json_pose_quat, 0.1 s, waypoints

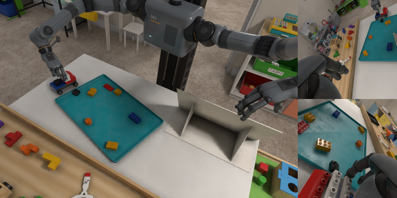R 568 -353 843, 0 1 -100, 25 97 1, 38, tips 17 9 123, 27 82 125, 6 45 63, -14 43 56. L 460 560 1161, 0 0 -100, -62 78 0, 96, tips 17 13 122, 29 -106 123, 6 -107 125, -18 -107 121. Base. Camera 1008 502 1607, -59 -36 -72, -59 80 8
{"right": {"position": [0.568, -0.353, 0.843], "rotation": [0.001, -0.127, -0.992, -0.007], "gripper": 0.038, "thumb": [0.017, 0.009, 0.123], "index": [0.027, 0.082, 0.125], "middle": [0.006, 0.045, 0.063], "ring": [-0.014, 0.043, 0.056]}, "left": {"position": [0.460, 0.560, 1.161], "rotation": [0.002, 0.331, -0.944, 0.000], "gripper": 0.096, "thumb": [0.017, 0.013, 0.122], "index": [0.029, -0.106, 0.123], "middle": [0.006, -0.107, 0.125], "ring": [-0.018, -0.107, 0.121]}, "base": [0.000, 0.000, 0.000]}

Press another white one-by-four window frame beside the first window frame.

{"right": {"rotation": [0.005, -0.134, -0.991, -0.010], "gripper": 0.024, "thumb": [0.017, 0.012, 0.123], "index": [0.027, 0.080, 0.125], "ring": [-0.013, 0.043, 0.056]}, "left": {"position": [0.461, 0.560, 1.161], "rotation": [0.004, 0.330, -0.944, -0.002]}}
